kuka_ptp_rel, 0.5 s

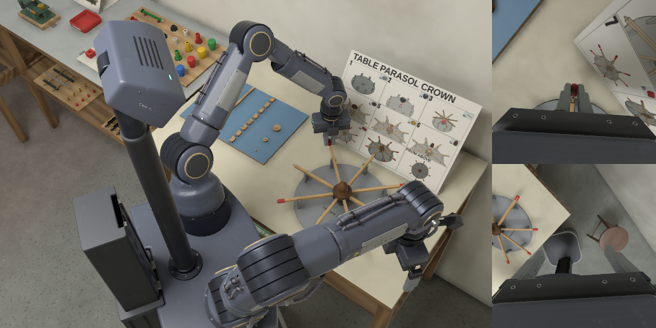R joints 1 8 6 100 -21 75 19, 404 -261 331, 0 0 -100, -15 -99 0, 110. L joints 16 49 6 88 -35 45 89, 522 290 60, 0 0 -100, 97 -25 0, 11. Torso joints 590. Base. Camera 3 -648 1364, 15 59 -80, 94 -34 -8

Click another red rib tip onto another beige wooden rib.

R: PTP_REL {A1 0.00, A2 0.04, A3 -0.01, A4 -0.05, A5 0.00, A6 0.01, A7 -0.01}
L: PTP_REL {A1 -1.02, A2 -0.07, A3 -0.44, A4 0.72, A5 -0.53, A6 -0.45, A7 0.85}
L: GRIP(0.0)
